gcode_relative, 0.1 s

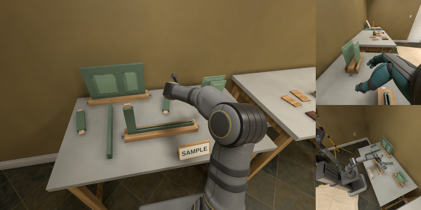R 595 -131 184, 69 -16 -71, -25 -97 -2, 61, tips 13 3 105, 17 76 105, 3 76 106. Base. Camera 32 143 663, 72 -13 -68, -18 -98 0

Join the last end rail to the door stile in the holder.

G91 G1 X8.2 Y-13.4 Z-17.0 A0.0 B1.3 C-0.7 S61.2
